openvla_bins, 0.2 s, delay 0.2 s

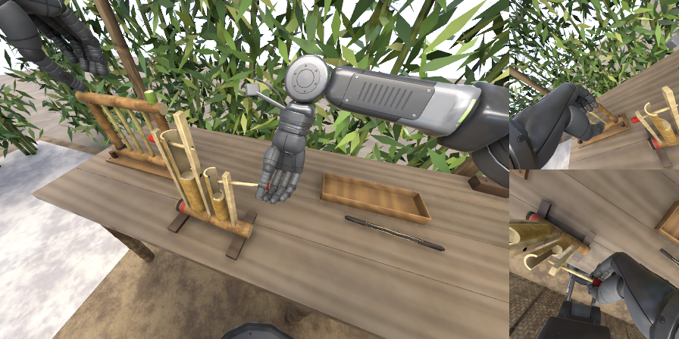R 14 50 350, -44 87 -21, 21 33 92, 0, tips 15 40 123, 21 50 124, 5 54 124, -13 52 122, -28 53 109. L -274 -156 278, 7 54 84, -22 83 -51, 31, tips 15 -24 124, 21 -70 125, 3 -70 126, -13 -71 121, -28 -73 109. Base. Camera 486, -1 -73 -68

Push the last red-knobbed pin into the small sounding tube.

119 125 131 129 128 128 0 128 131 128 128 125 128 129 125 127 128 128 128 128 128 128 128 128 128 128 128 128 84 128 128 128 128 128 128 128 128 128 128 128 128 128 128 128 128 128 128
